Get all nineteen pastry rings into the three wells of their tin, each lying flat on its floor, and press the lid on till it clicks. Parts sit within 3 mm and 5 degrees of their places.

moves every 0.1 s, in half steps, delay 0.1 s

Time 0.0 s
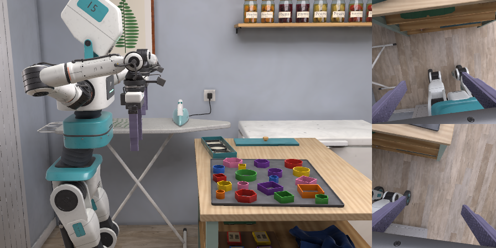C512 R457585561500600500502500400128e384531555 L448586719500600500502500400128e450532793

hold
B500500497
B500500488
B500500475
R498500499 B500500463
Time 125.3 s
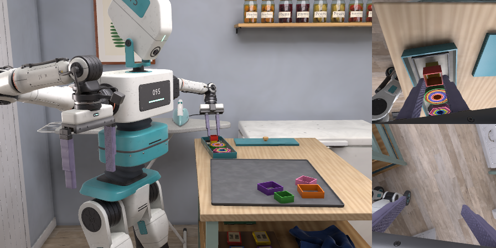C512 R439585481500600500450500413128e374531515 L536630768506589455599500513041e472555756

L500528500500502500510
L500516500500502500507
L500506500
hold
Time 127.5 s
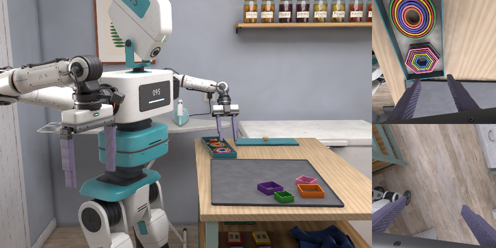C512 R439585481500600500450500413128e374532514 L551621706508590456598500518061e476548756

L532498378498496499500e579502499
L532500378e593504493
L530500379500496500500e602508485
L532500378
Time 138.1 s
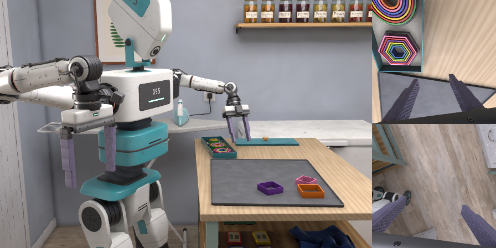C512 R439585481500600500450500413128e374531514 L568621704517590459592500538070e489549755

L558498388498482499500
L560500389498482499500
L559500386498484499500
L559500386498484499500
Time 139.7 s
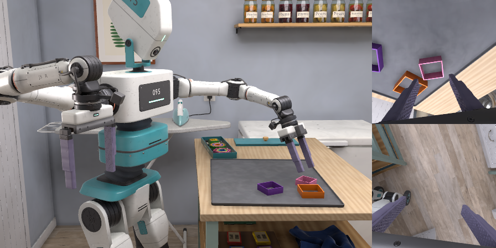C512 R439585481500600500450500413128e374531515 L615627611532589468570500571070e555558696

hold
L499500502501500498500
hold
hold
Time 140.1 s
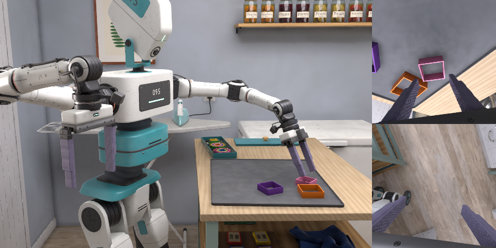C512 R439585481500600500450500413128e374531515 L615628611533589468570500572070e555558696

L500516500
L501530498
L501532498
L500522500500500500486
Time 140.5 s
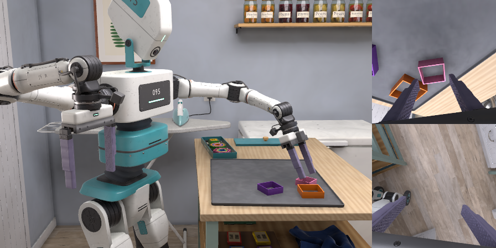C512 R439585481500600500450500413128e374531515 L615633611533589469570500572070e555560695

L499512502
L500506500
hold
hold
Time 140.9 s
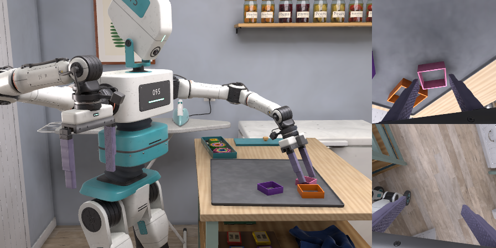C512 R439585481500600500450500413128e374531515 L615634611533589469570500572059e555561695

hold
hold
L500484500500500500496
L500464504
L491438521
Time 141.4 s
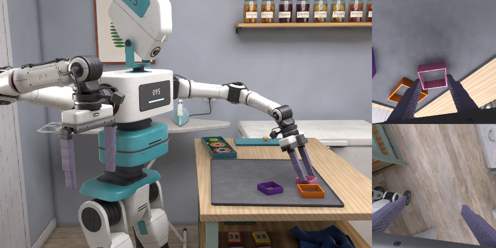C512 R439585481500600500450500413128e374531515 L615631611533589469570500572059e555560696

L478426541499502502500
L462446573499506502500
L448476602500510500500
L442494615500512500500
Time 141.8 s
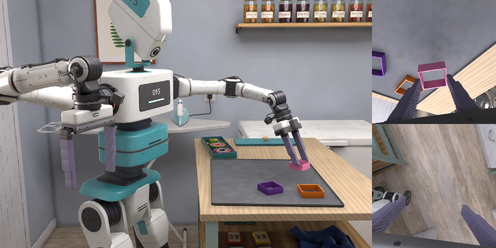C512 R439585481500600500450500413128e374531515 L608619626532589467572500569059e549555714

L440500616501514503500
L440502616501516503500
L441502614502518501500
L440502616502518501500
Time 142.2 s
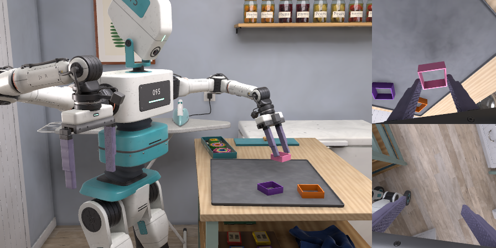C512 R439585481500600500450500413128e374531515 L593619655527589463581499559059e531554736

L440502616501516503500
L441502614501516503500
L440502616501516503500e394490553
L440502616500516500500e393494540
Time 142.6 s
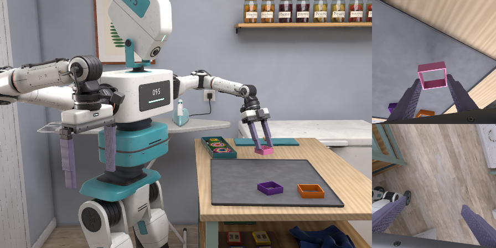C512 R439585481500600500450500413128e374531515 L582619677523589461587500550059e508550750

L441502614500516500500e401494529
L441502614502516501500e403494521
L442500615502516501500e413500513
L442500615501518503500e422502507
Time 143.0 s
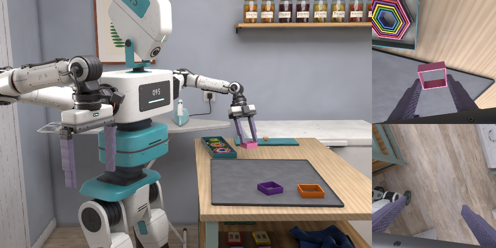C512 R439585481500600500450500413128e374531515 L569619702518589458592499540059e486550756

L441502617501518503500e430502502
L440502616502516501500e443504499
L441500614502516501500e452504497
L442500615502516501500e466504497
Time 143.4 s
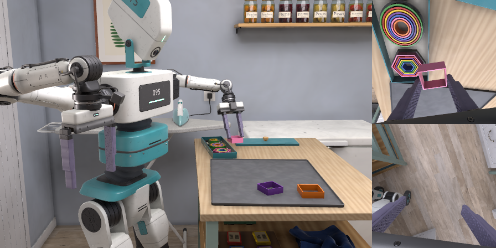C512 R439585481500600500450500413128e374531515 L556619728513589456596500528059e473551756

L442502615502516501500
L442502615502516501500
L442502615502514501500
L447510608502510501500
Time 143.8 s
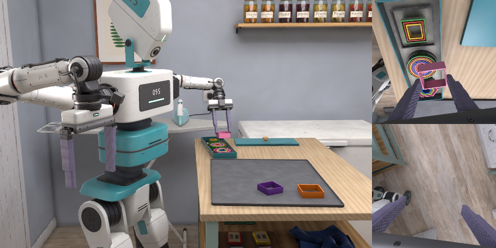C512 R439585481500600500450500413128e374531515 L543619753508589455599500517059e469551755

L453520596503508499500
L470528564e512518500
L485530533e511516502
L497518512
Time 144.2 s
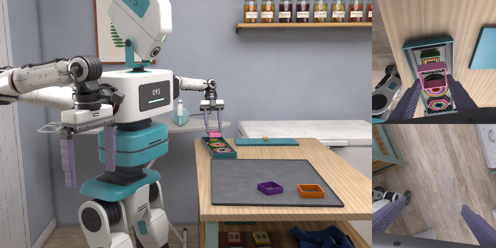C512 R439585481500600500450500413128e374531515 L536624768506589455599500513059e470554756

L500506504
hold
hold
L501508498
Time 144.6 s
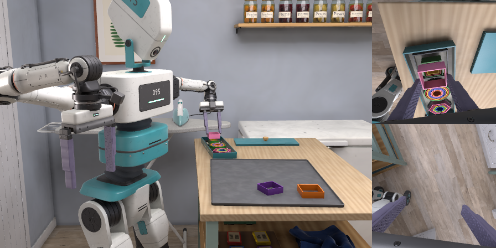C512 R439585481500600500450500413128e374531515 L536625768506589455599500514059e471553756

L501518498
L501526498
L500530500
L502532501
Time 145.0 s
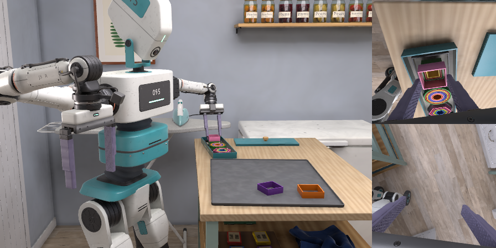C512 R439585481500600500450500413128e374531514 L536630768506589455599500513059e471555756

L500528500500500500510
L500516500500500500506
L500506500
hold
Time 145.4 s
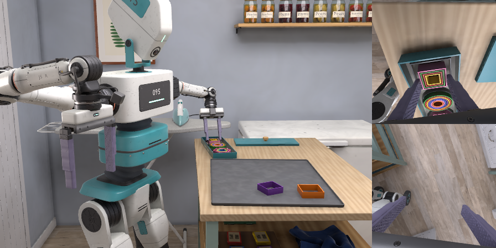C512 R439585481500600500450500413128e374531514 L536634768506589455599500513068e472557756

hold
hold
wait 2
L500482500
L500462496
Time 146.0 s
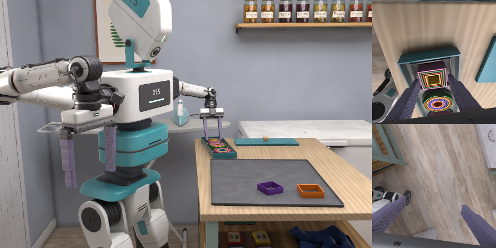C512 R439585481500600500450500413128e374531514 L536634768506589455599500513065e472556756

L507446471500502500500
L515438440500506500500e479482499
L522456407500512500500
L526482386500518500514
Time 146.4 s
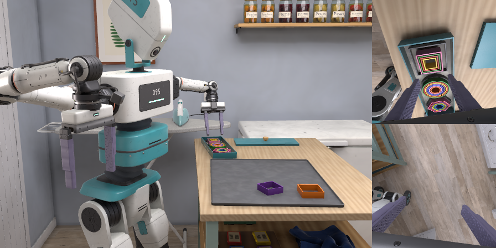C512 R439585481500600500450500413128e374531515 L538622759505589456599500510065e468552755

L527496374497524501500
L528498373497530501500
L529500374498532499500e544504505
L529500374498530499500e559510505
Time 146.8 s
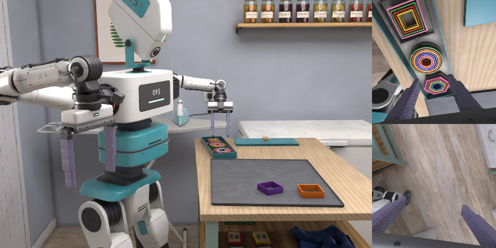C512 R439585481500600500450500413128e374531515 L544621732496590456600500490079e474551756

L529500374497530501500
L528500375499530502500
L525500376500530500500
L527500377498530499500
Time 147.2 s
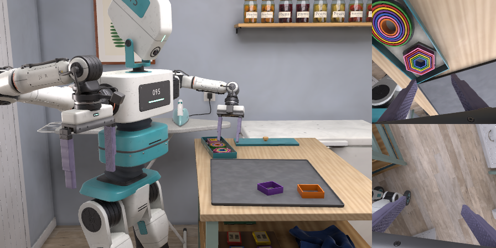C512 R439585481500600500450500413128e374531514 L550621704485589458595501468079e492551755

L528500375498530499500
L528500375498530499500
L527500377498530499500
L529500378498530499500
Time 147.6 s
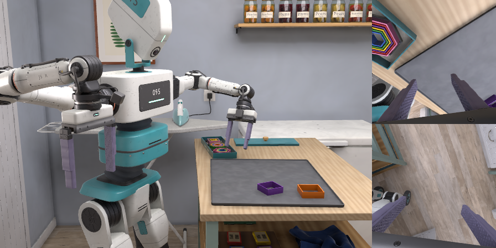C512 R439585481500600500450500413128e374531515 L555621676475589462585501447079e517552747

L530500376498530499500
L530500376498530499500e608502410
L530500376498530499500e601498396
L530498376498530499500
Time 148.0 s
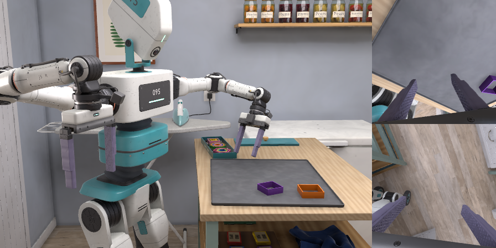C512 R439585481500600500450500413128e374531515 L563621646466589470568501426079e541553726

L529498378500530500500
L529500378501528498500
L528502375499528497500
L529502378498526499500
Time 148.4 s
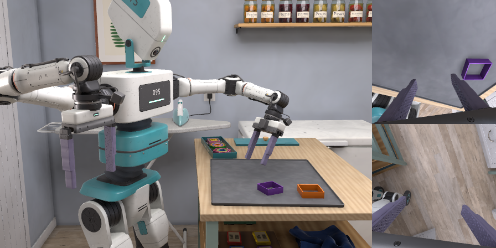C512 R439585481500600500450500413128e374531515 L569621619460589478549501413079e555554696

L529512385498518499500
L526522398498510499500
L517528433499506497500
L510530466
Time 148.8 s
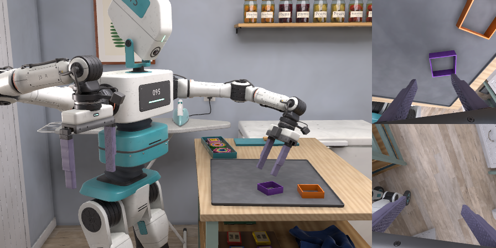C512 R439585481500600500450500413128e374531515 L573624598457589482540501408079e556557668

L507520490
L503508499
hold
hold
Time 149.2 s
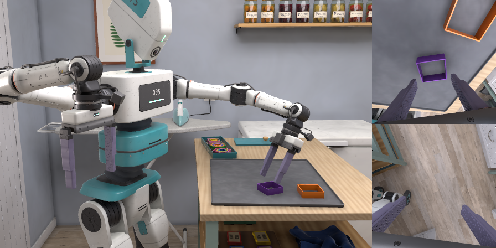C512 R439585481500600500450500413128e374531514 L574628596458589482540501408079e556559666

L500516500
L500530500
L500530500
L500522500500500500486
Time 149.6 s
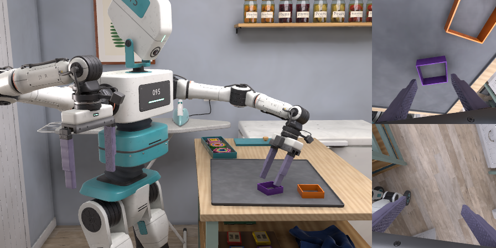C512 R439585481500600500450500413128e374531514 L574632596458589482540500408079e556561666

L500514500
L500506500
hold
hold
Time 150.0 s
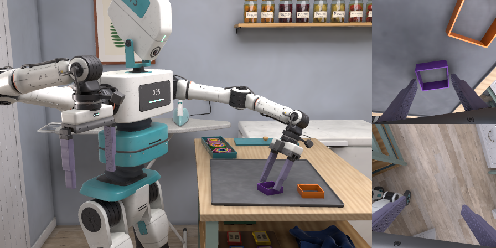C512 R439585481500600500450500413128e374531514 L574634596458589482540500408069e555562666

hold
hold
L500500500500500500496
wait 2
L500482500
L500462504
L495438523500498500500e508462539
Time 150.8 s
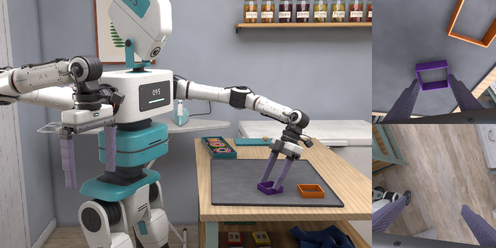C512 R439585481500600500450500413128e374531514 L574632596459589482540500408068e556560667

L488426547499496502500
L479446584499490502500
L471478612499484502500
L470494624501478503500
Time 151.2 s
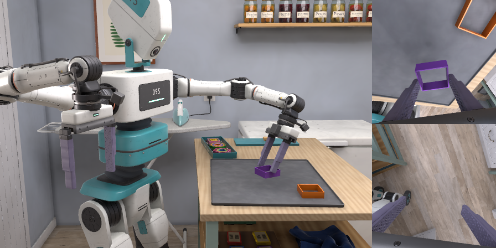C512 R439585481500600500450500413128e374531515 L571620610460589479545500411068e556553691

L469498625501472503500
L469500625501470503500
L469502625501470503500
L472502625502470501500
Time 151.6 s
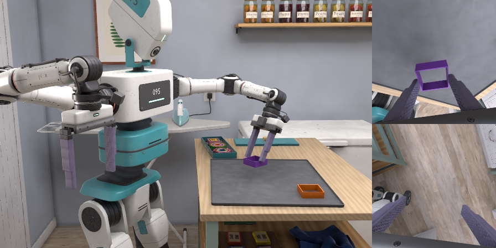C512 R439585481500600500450500413128e374531515 L564619637465589471563499422068e544553722

L472500625502470501500
L471500626501470503500
L472502625501470503500
L472502625502470501500e385500571
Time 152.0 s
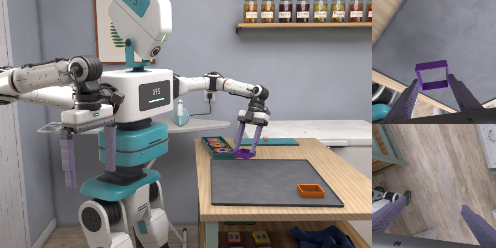C512 R439585481500600500450500413128e374531515 L558619665473589464580500439068e521552744

Re501506498 L472500625502470501500e379504558
L472500625502470501500e382504543
L472500625500470500500e388502530
L472502627502470501500
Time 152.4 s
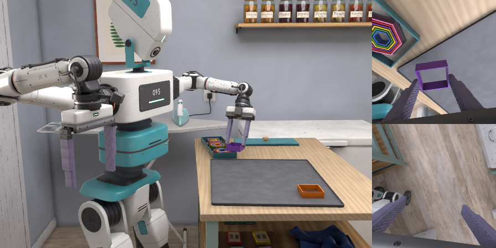C512 R439585481500600500450500413128e374532514 L552619692482589458591500460068e494553755

L472500627502470501500
L473500626502470501500
L473500626502470501500e426498500
L473500626502470501500e441504495
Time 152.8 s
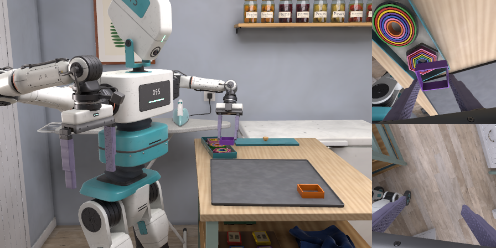C512 R439585481500600500450500413128e374532514 L546619720492589455598500482068e475552756

L473500626502470501500e453502496
L472502627502470501500e467500495
L473504626502474501500
L473510619502482501500
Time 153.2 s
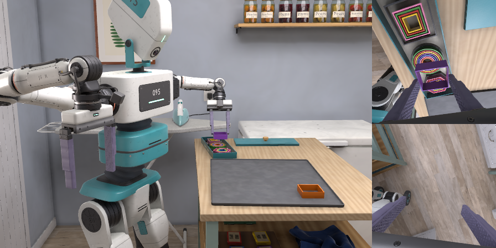C512 R439585481500600500450500413128e374532514 L540619748502589454600500505068e468553755

L477518606503488499500
L485526571503494499500
L494530534502498501500
L500520512
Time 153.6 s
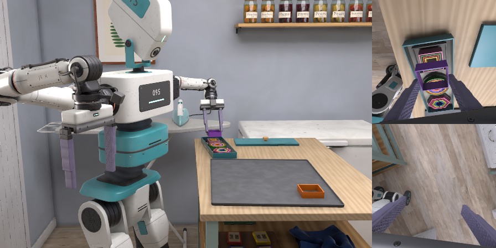C512 R439585481500600500450500413128e374532514 L535623767506589455599500513068e471554756

hold
hold
hold
L502508501
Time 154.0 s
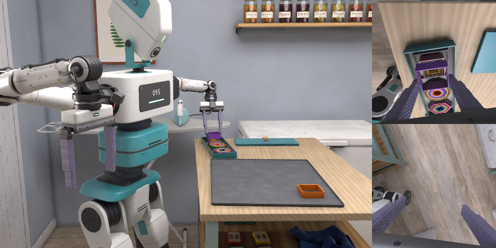C512 R439585481500600500450500413128e374532514 L535625768506589455599500513068e471554756

L502518501
L502526501
L502532501
L500532500
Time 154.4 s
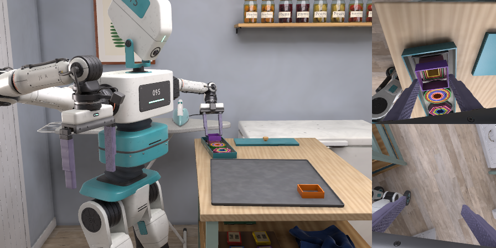C512 R439585481500600500450500413128e374532514 L536629768506589455599500513068e472556756

L500530500501500498510e498518499
Re499494502 L500518500501500498507
hold
hold
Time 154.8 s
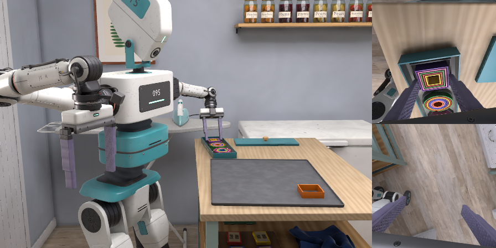C512 R439584481500600500450500414128e374531514 L536634768506589455599500513068e472558755

hold
hold
hold
hold
L500484500
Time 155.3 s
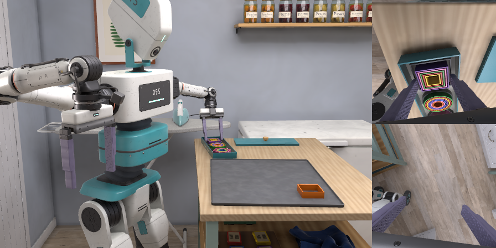C512 R439585481500600500450500413128e374531515 L536634768506589455599500513075e472558755

L502466497
L508446477e486484500
Re500500500 L519436453e484482499
L534454422e487486499
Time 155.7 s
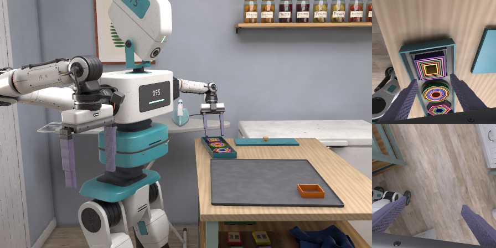C512 R439585481500600500450500413128e374532514 L538624763506589456599500513075e469554755

L543480397499502502513e500494500
L548496386
L551498385498504499500
L548500386498504499500
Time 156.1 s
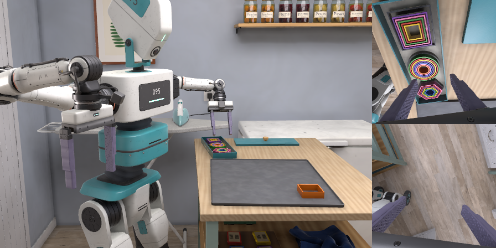C512 R439585481500600500450500413128e374531515 L548621739505590456599500511075e471553756

L548500386498504499500
L548500386e548504503
L548500386498504499500e559506500
L549498387e569506497
